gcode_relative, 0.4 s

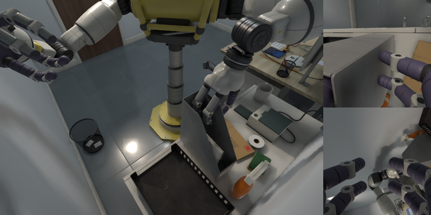R 836 -167 558, 6 99 -16, -19 -14 -97, 50, tips 29 -38 234, 29 38 235, -29 38 235, -29 -37 235. L 668 277 217, 24 -23 -94, -72 61 -33, 0, tips 30 16 230, 29 -10 228, -29 -12 230, -29 13 229. Camera 1134 241 796, -61 -21 -76, -26 96 -6

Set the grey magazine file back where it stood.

T1 G91 G1 X0.0 Y0.0 Z0.0 A0.0 B0.0 C0.0 S49.9
T2 G91 G1 X5.6 Y-1.9 Z-10.3 A0.4 B-0.1 C1.0 S0.0
T2 M100 (middle) 0.0 1.0 -1.0
